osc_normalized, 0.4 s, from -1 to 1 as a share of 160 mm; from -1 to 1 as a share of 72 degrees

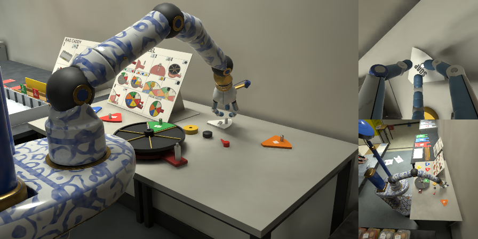R 764 61 61, 47 26 -84, -74 -41 -54, 25, tips 0 -21 146, 18 10 147, -17 10 146. Base. Camera -428 -812 576, 68 64 -35, 68 -73 -2

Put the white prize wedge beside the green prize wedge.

[0.012, 0.019, -0.133, 0.004, -0.004, 0.000, 0.65, 0.000, 0.000, 0.000, 0.000, 0.000, 0.000, 0.000, 0.000, 0.000, 0.000, 0.000, 0.000]
